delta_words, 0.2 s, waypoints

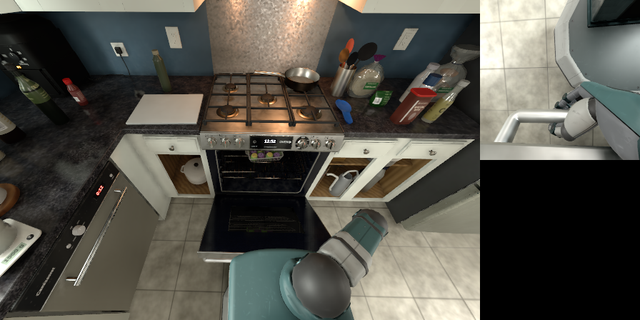R 423 1110 199, 67 46 58, -28 89 -36, 21, tips 14 30 124, 24 57 125, 7 76 124. Base. Head 0 50. Camera 1539, 0 77 64, 100 0 0

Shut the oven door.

R left 1 up 1 near 1 tipaway 0 close 19t503517495i498490496m500494499 B500500500
